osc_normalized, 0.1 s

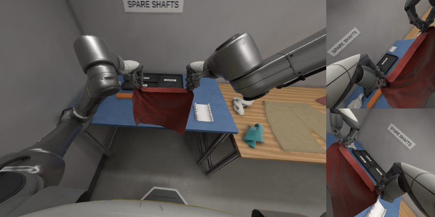R 524 -77 340, 17 0 -99, 93 34 16, 0, tips 18 47 131, 26 52 135, 5 49 135, -12 51 131. L 540 156 326, 19 0 -98, -92 34 -18, 0, tips 17 -42 135, 25 -55 136, 8 -54 135, -11 -52 132. Base. Head 5 48. Camera 134 7 630, 66 6 -75, 9 -100 0

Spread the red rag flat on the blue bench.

[0.000, 0.000, 0.000, 0.000, 0.000, 0.000, 1.00, 0.000, 0.000, 0.000, 0.000, 0.000, 0.000, 0.000, 0.000, 0.000, 0.000, 0.000, 0.000, 0.000, 0.000, 0.000, 0.000, 0.000, 0.000, 0.99, 0.000, 0.000, 0.000, 0.000, 0.000, 0.000, 0.000, 0.000, 0.000, 0.000, 0.000, 0.000, 0.000, 0.000, 0.000, 0.000, 0.000]
